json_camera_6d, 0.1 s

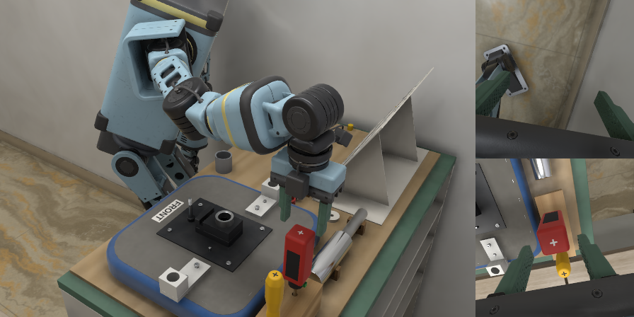R 112 106 841, 0 84 54, 83 30 -48, 58. L -212 175 2154, -3 79 61, 56 -49 67, 110. Base. Camera 1648, 0 -84 -54
{"right": {"position": [0.112, 0.106, 0.841], "rotation": [0.565, -0.447, 0.694, 0.825, 0.304, -0.476], "gripper": 0.058}, "left": {"position": [-0.212, 0.175, 2.154], "rotation": [-0.828, -0.366, 0.424, 0.559, -0.494, 0.665], "gripper": 0.110}, "base": [0.000, 0.000, 0.000]}

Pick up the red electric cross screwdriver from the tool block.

{"right": {"position": [0.112, 0.106, 0.841], "rotation": [0.565, -0.447, 0.694, 0.825, 0.304, -0.476], "gripper": 0.058}, "left": {"position": [-0.212, 0.175, 2.154], "rotation": [-0.828, -0.366, 0.424, 0.559, -0.494, 0.665], "gripper": 0.110}, "base": [0.000, 0.000, 0.000]}
